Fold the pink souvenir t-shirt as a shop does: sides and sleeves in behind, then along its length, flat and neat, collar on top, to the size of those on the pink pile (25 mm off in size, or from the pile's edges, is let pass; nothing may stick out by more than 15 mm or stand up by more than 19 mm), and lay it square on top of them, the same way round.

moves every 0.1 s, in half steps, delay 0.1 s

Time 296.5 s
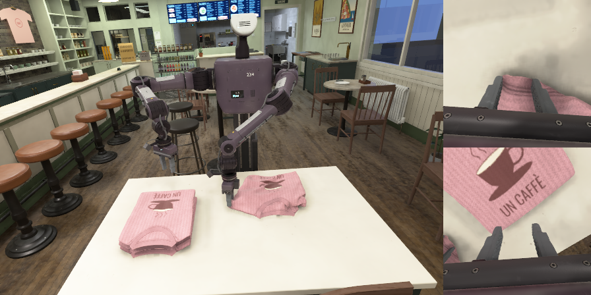C525 R430643505500600500417500556045e398556568 L500685492500600500524500597044e558572512

L503504503
L503504503
L501502503500500500492
L501502503
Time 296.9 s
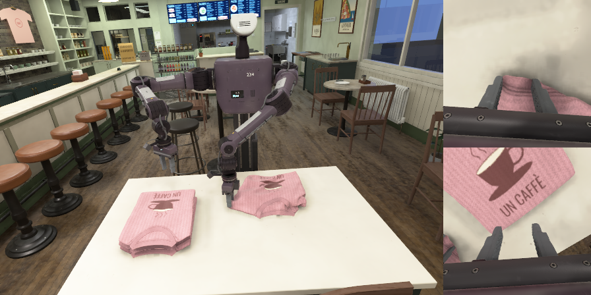C525 R430643504500600500417500556045e398556568 L500686492500600500524500597044e558573513

L504504501
L503504503
L501502503
L501502503
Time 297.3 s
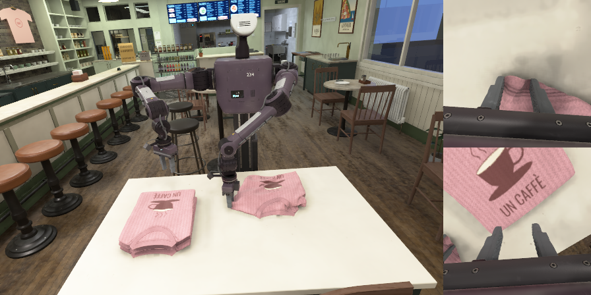C525 R430643504500600500417500556045e398556568 L500687492500600500524500597036e557574513

L501504503500500500492
L501504503
L502504501
hold
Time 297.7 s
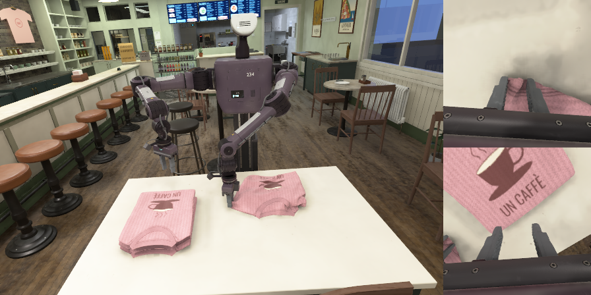C525 R430643505500600500417500556045e398556568 L500687492500600501524499597028e557574513

L502504501498500499492
hold
L502504501499500502493
L502504501499500502500
